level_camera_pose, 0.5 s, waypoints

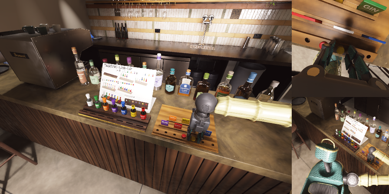R 258 568 417, 0 100 0, 95 0 -32, 40. Base. Head -16 36. Camera 617, 0 59 81, 100 0 0
R564642354500600500595500468040 B500500500 E500500

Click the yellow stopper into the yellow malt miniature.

R564644354501600500594499467012
